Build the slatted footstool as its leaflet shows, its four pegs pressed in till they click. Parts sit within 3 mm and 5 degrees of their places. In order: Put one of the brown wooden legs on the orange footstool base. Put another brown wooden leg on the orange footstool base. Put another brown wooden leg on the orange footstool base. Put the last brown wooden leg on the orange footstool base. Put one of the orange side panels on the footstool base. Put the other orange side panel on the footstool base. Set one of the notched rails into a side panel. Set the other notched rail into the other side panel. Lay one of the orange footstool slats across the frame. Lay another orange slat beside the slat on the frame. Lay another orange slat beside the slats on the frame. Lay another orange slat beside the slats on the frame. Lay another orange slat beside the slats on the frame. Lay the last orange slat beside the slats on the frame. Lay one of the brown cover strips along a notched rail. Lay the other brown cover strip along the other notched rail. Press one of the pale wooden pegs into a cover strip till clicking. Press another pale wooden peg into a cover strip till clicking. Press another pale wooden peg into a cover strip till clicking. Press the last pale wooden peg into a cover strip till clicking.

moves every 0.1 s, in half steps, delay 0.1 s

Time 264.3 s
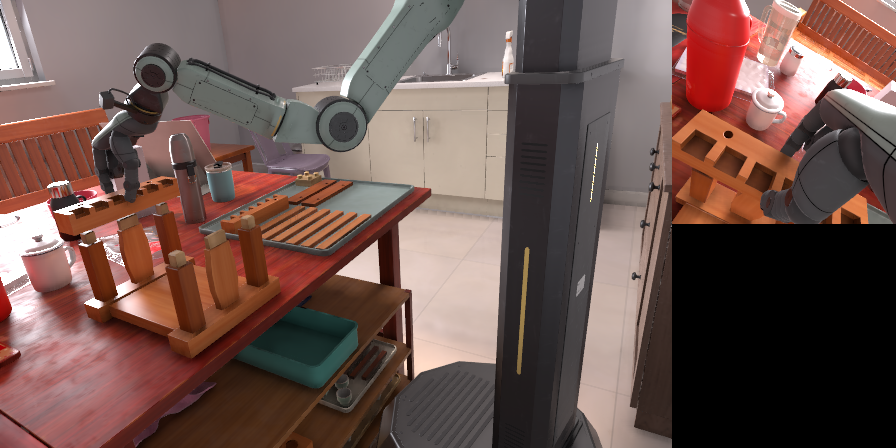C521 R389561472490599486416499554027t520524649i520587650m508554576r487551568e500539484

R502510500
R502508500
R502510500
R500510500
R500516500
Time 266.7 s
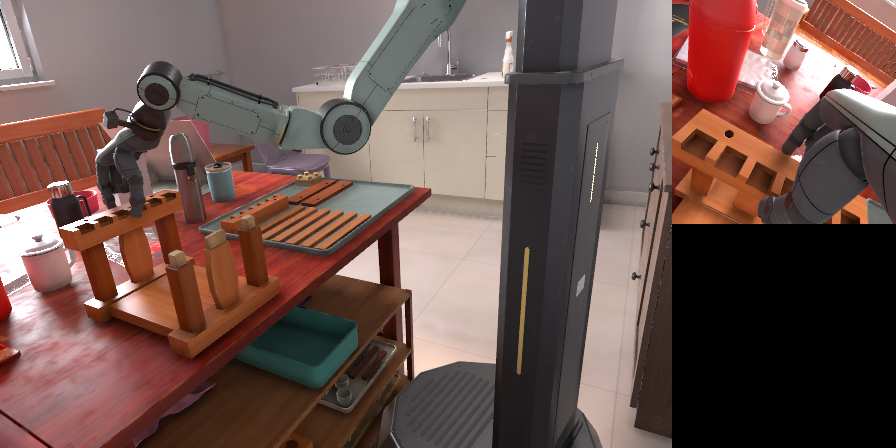C521 R389569472491599487415500553037t519517649i520595650m508552588r487549578e501541484

hold
hold
R500490500
R502476504
R511466520
R522466543498500500500
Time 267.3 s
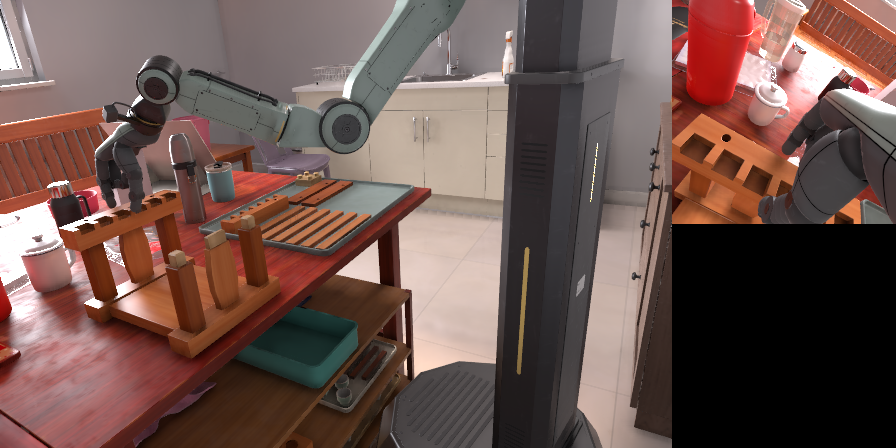C521 R389566473491599487415500553037t519518649i520595650m508553589r487548579e501541485

R533472569496500502500
R543480590496500502500
R548486598494500502500
R548492596494500502500
R548500596496500502500
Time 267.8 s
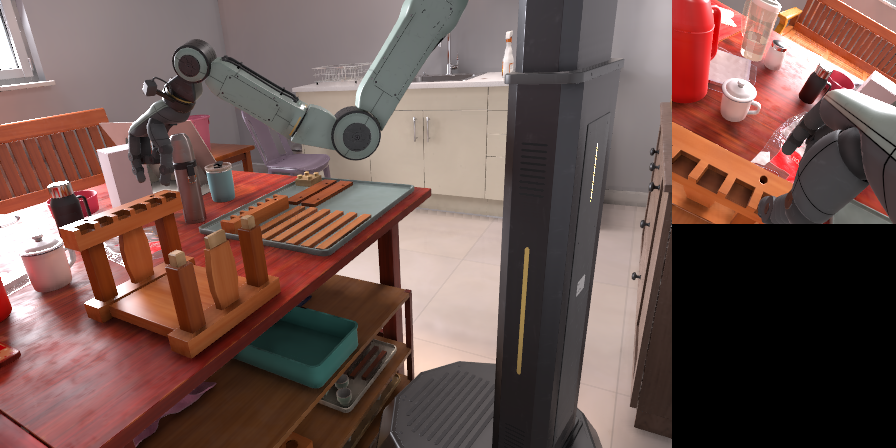C521 R400559494489598483415499553037t519518649i520595650m508553589r487548579e507547494

R546508596496500502500
R546516596496500502500
R546524596496500502500
R545532592496498500500
R543540588496500502500
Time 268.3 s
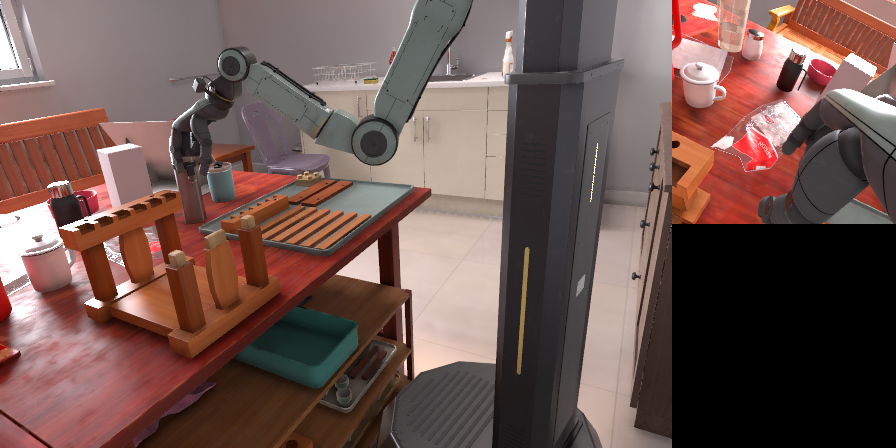C521 R414565524486597478415500552037t519518649i520595650m508553589r487548579e522554508

R541548587496500502500
R541556583496500502500
R541560581496500502500
R541562581496500502500
R539564579
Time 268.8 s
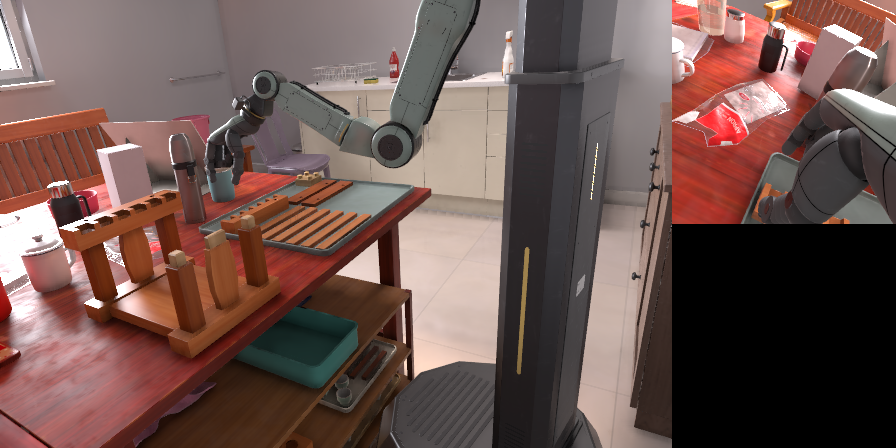C521 R424578545484595474415500552037t519518649i520595650m508553589r487548579e532558513

R537568575498500502500
R537570573496500502500
R535566571
R526550555500502502500
R517534535500502502500
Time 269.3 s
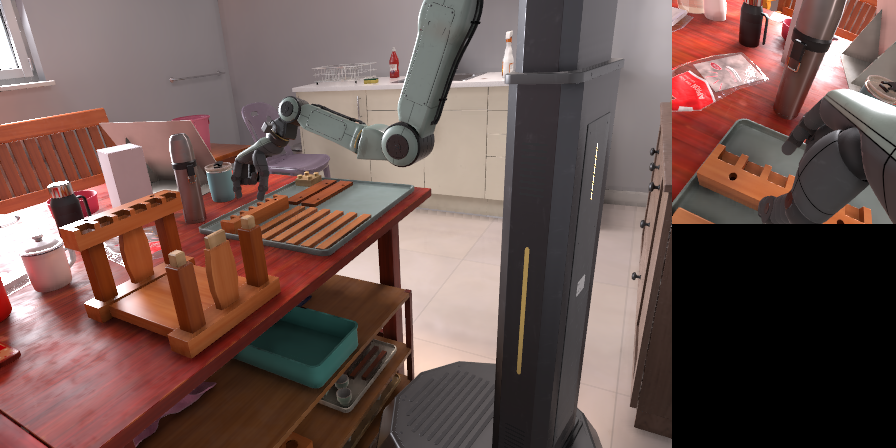C521 R434597565483594471415501552037t519518649i520595650m508553589r487548579e539559518

R509518516
hold
R500500500500500500500
R500498500
hold
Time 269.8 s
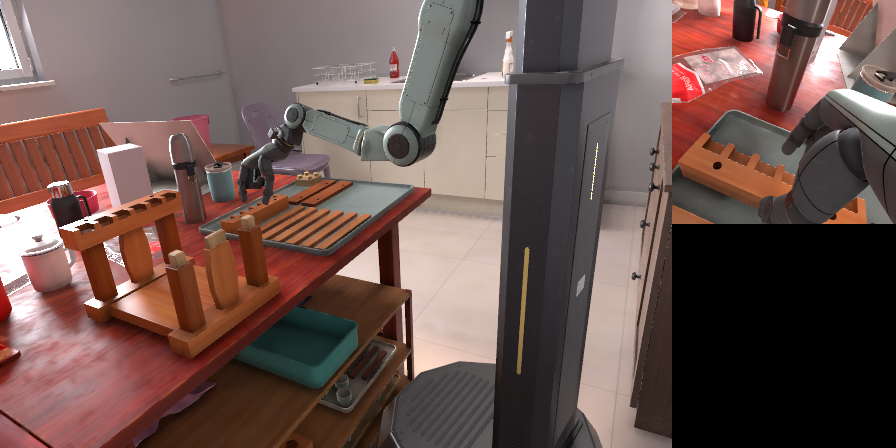C521 R435600568482594471415500552037t519518649i520595650m508553589r487548579e540559519

hold
hold
R498514498
R498528498
R500530500
R500524500
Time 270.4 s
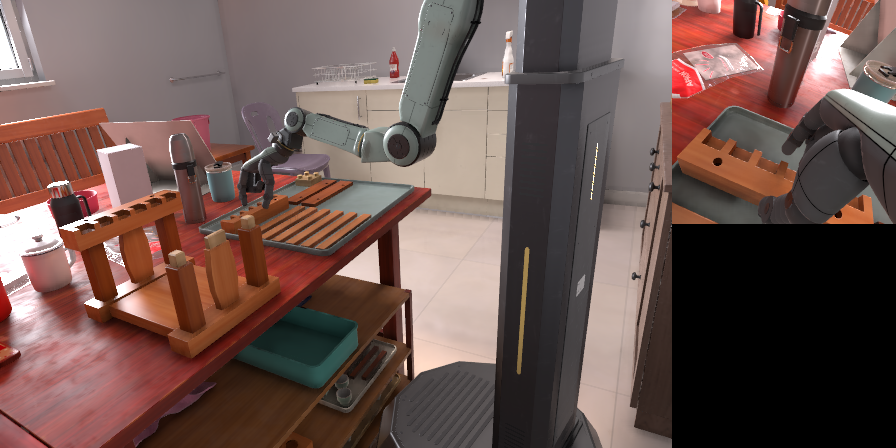C521 R435604568482594470415500552037t519518649i520595650m508553589r487548579e540559519

R500516500
R502512500
hold
hold
Rt500502500i500498500
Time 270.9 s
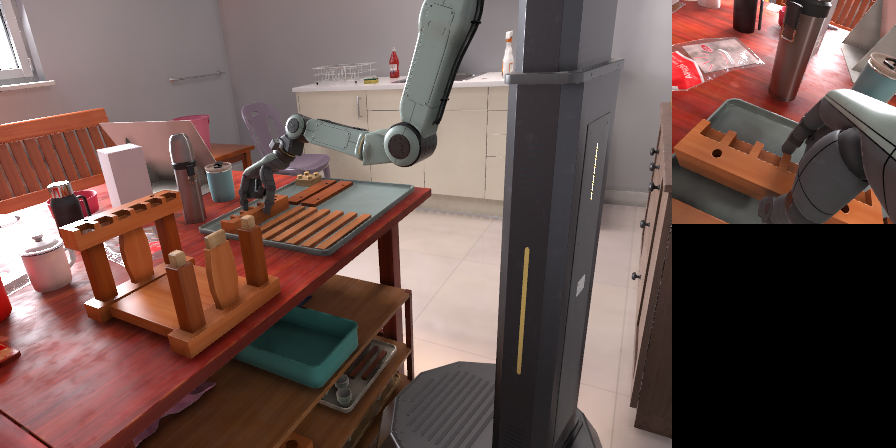C521 R435607568482594471415500552037t519518649i520595650m508553589r487548579e540559519

Rt500505500i500495500
Rt500508500i500492500
Rt500504500i500495500
Rt500504500i500499500
Rt501506499i501492499m500500499r500500499
Rt501515497i502484497m500499496r500500497
Rt502522495i503476494r500500496
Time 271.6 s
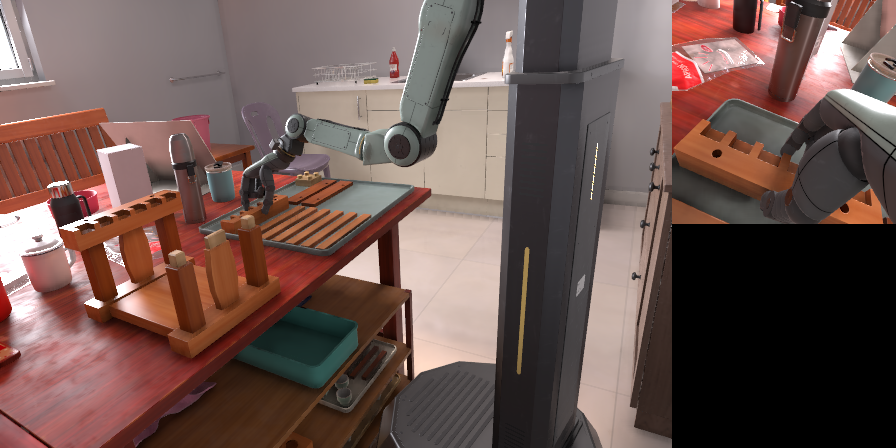C521 R435607568482594471415500553028t520524649i520589650m508553589r487548579e540559519

Rm500500496
Rt501523495i503476495m500500496r500500497
Rm500500496r500500497
Rm500500496r500500497
Rt502523495m500500496r500501497
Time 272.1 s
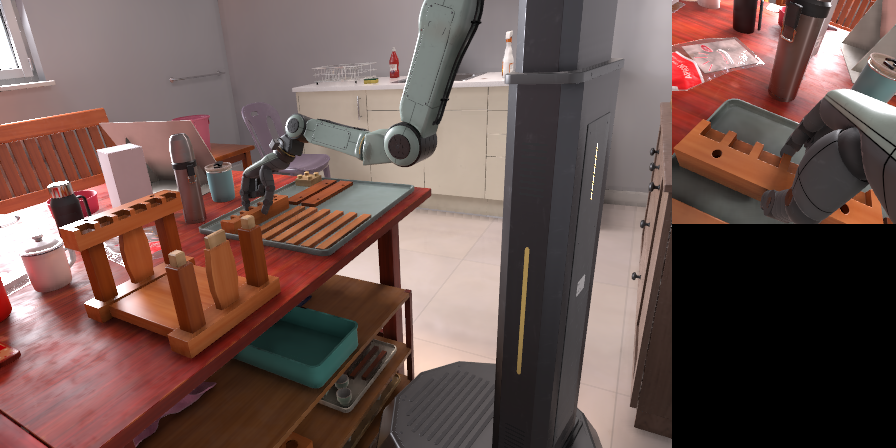C521 R435607568482594471415500552026t519524649i519587650m508552582r487548573e540559519

R500498500m500500496r500501497
R500490500
R500478500m500501498r500501497
R500462500
R500452496
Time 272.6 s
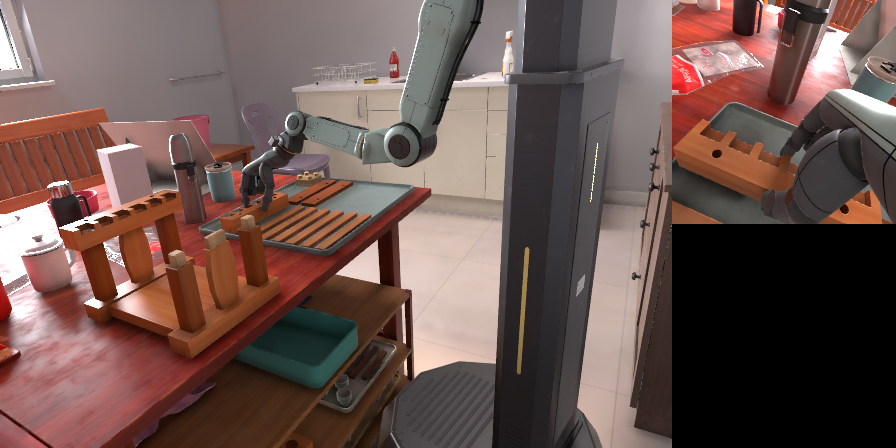C521 R435604568482594471415500553027t519524649i519587650m508553577r487550569e540559519

R501450476m500501499r500502499
R502454452
R503460424
R502462404
R504464398
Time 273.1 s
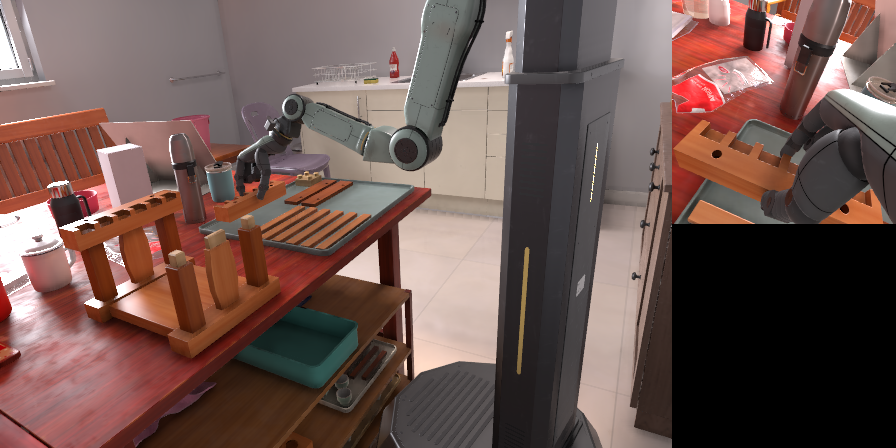C521 R436592555482594471415500553027t519524649i519587650m508554576r487552567e543561514

R504464400
R504464400
R504464400
R506464398
R504462398
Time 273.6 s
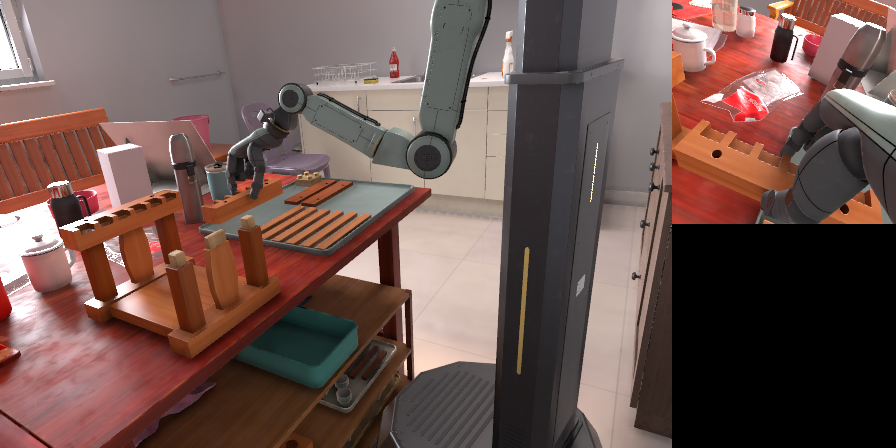C521 R437582526482594471415500553027t519524649i519587650m508554576r487552567e550563505

R504464398
R504464400
R504462400
R504462400
R504464398500500500500
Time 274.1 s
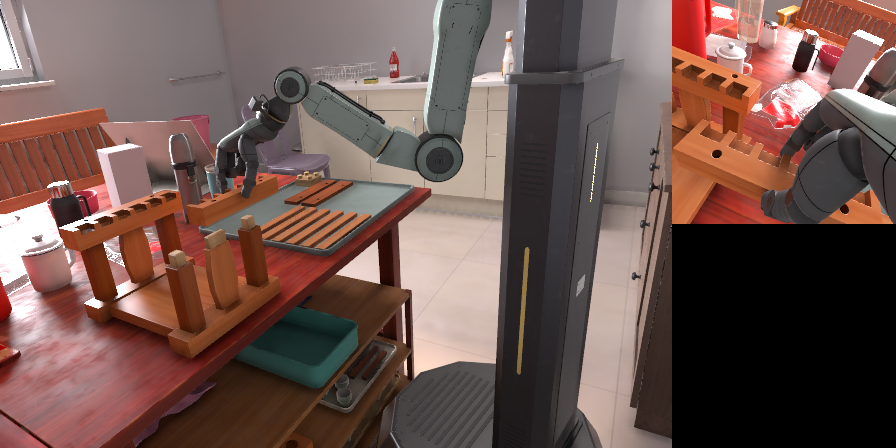C521 R439572498482594471415500553027t519524649i519587650m508554576r487552567e551564500

R504464398
R504462398
R504462400
R504462400
R504464400
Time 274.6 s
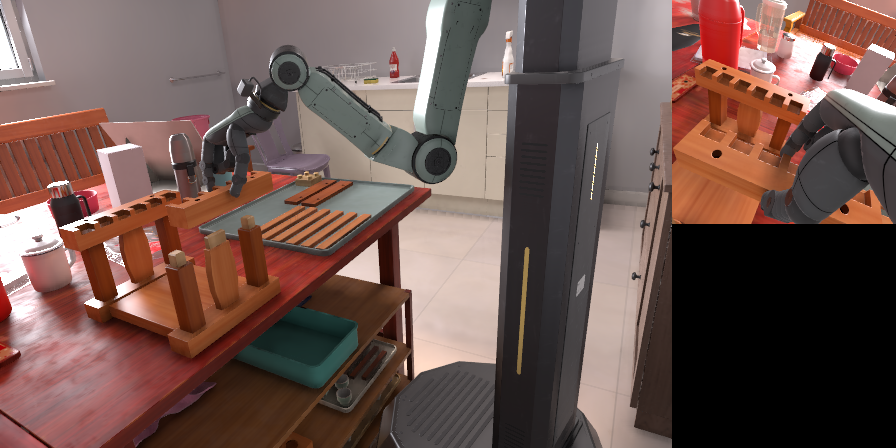C521 R441561466481594472415499553027t519524649i519587650m508554576r487552567e543562491

R504464400
R504464400
R505478410
R503498426
R502524458
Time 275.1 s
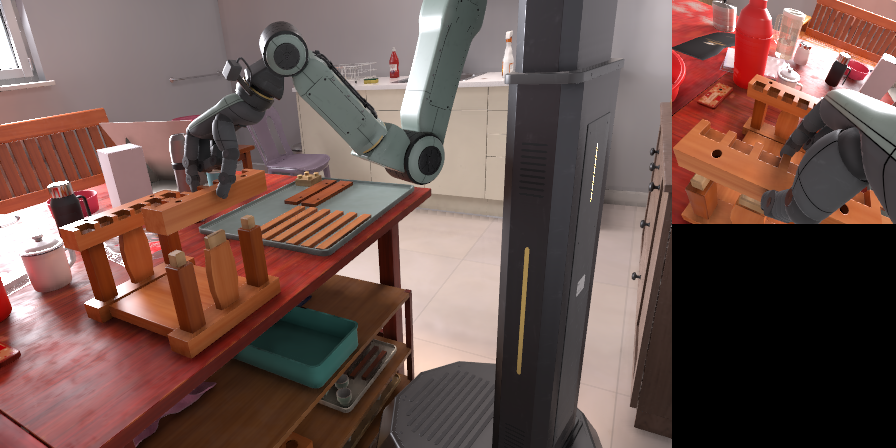C521 R442555442482594472415499553027t519524649i519587650m508554576r487552567e536559481

R502544488498500500500
R502532502
R500508504
R500498502
hold
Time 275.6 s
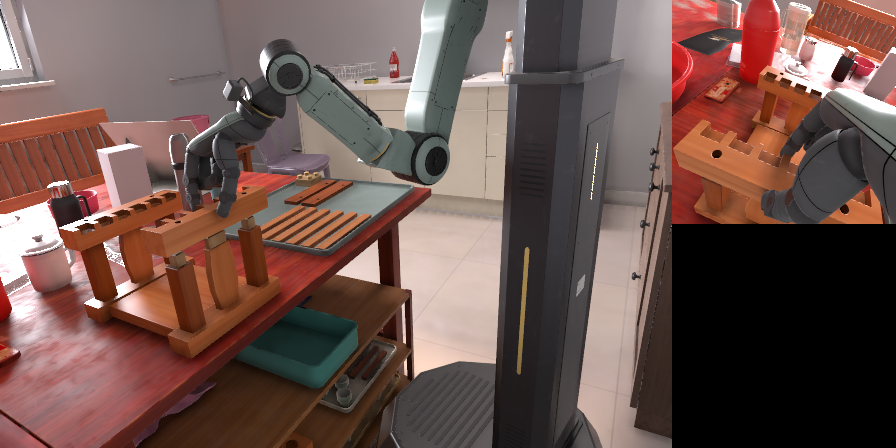C521 R442562439482594471415500553027t519524649i519587650m508554576r487552567e539560481

R500500500
R500504502
R500508502
R500508500
R500506500
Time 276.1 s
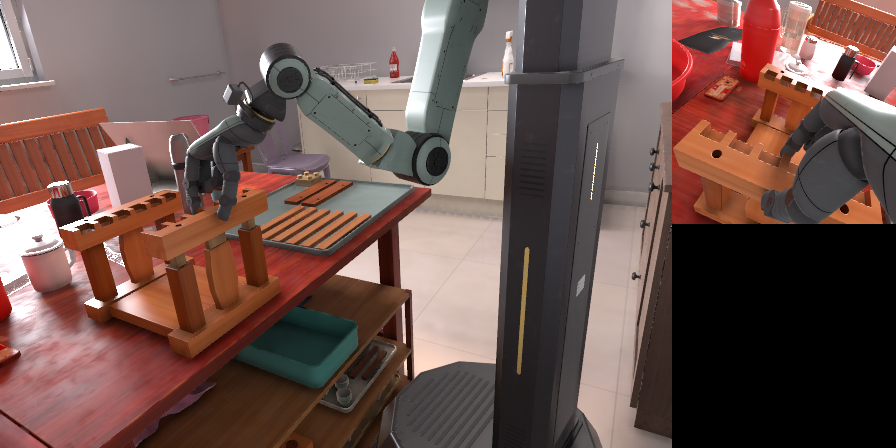C521 R442563439482594471415500553027t519524649i519587650m508554576r487552567e539560482

R502506500
R502506502
R500510502
R500514500
R500516500
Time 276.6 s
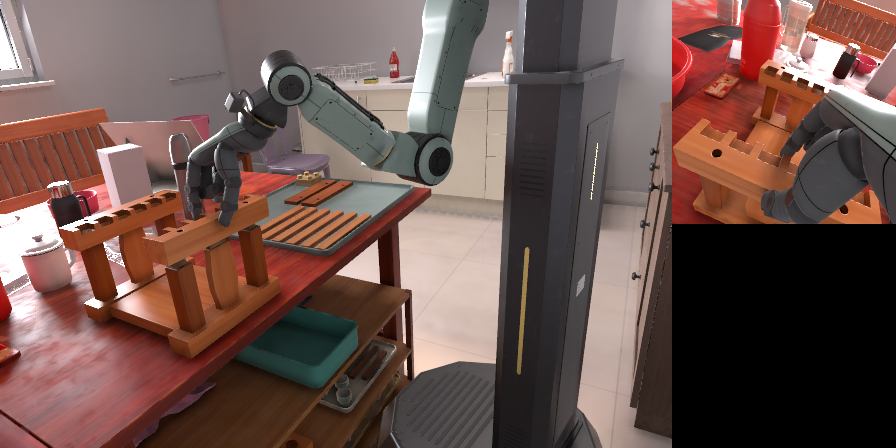C521 R442566439482594471415500553027t519524649i519587650m508554576r487552567e541560482

R502516500
R502512500
R500506500
hold
hold
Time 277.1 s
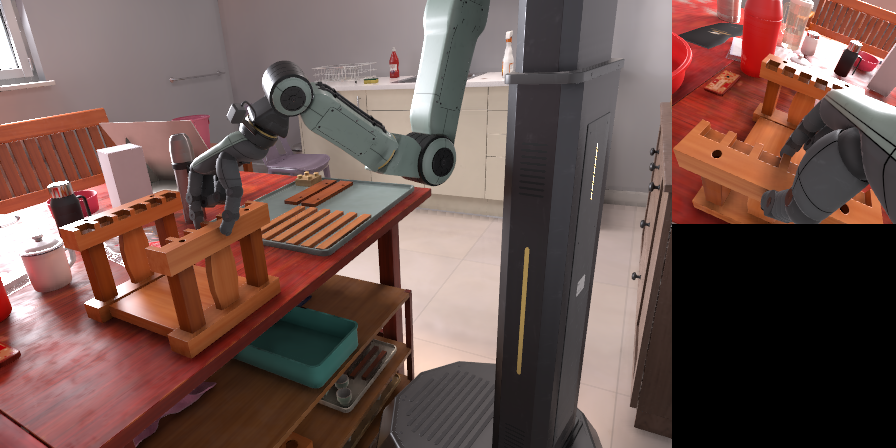C521 R442570439482594471415500553028t519524649i519587650m508554576r487552567e542561483

R500502500t501512498i502488498
Rt500499500i500499500
Ri500501500
hold
Rt500500499i500501500
Rt500499500
Rt500495500i500505500m500500501r500500501
Rt500493500i500507499m500499506r500498505
Rt500496500i500505499m500498509r500499506
Rt500499500m500498509r500499506
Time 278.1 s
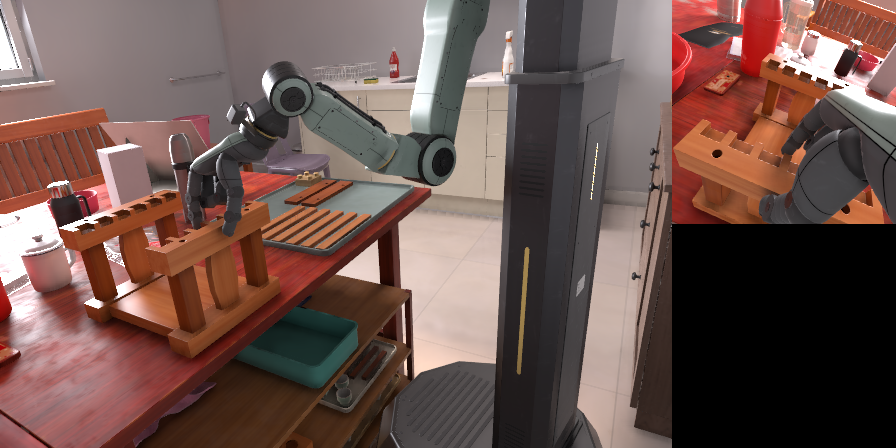C521 R442570439482594471415500553037t519518649i519593650m508553578r487551569e542561484

Rt500501500m500500507r500499506
Ri500499500r500498505
Rm500501503r500498504
hold
hold
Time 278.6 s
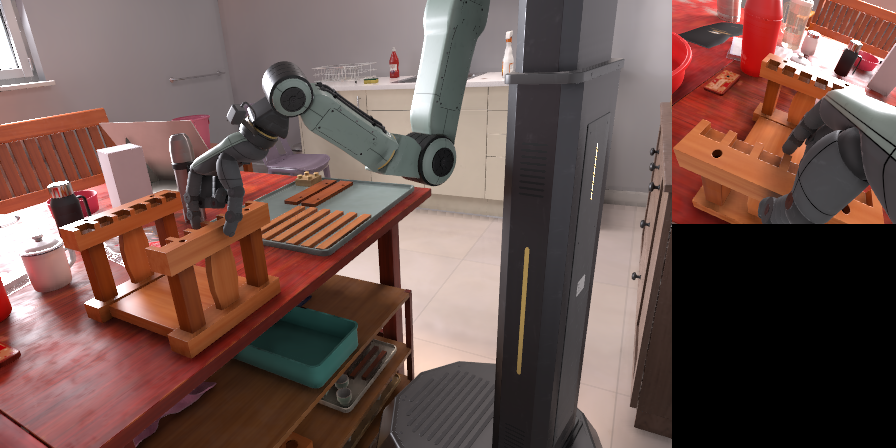C521 R442570439482594471415500553038t519517648i519595649m508553589r487548579e542561484

R500490500r500500501
R500476500t500501500i500499500
R500454500t500505500i500495500
R498440504t500508500i500492500
R493444522504500500500t501511500i501490500
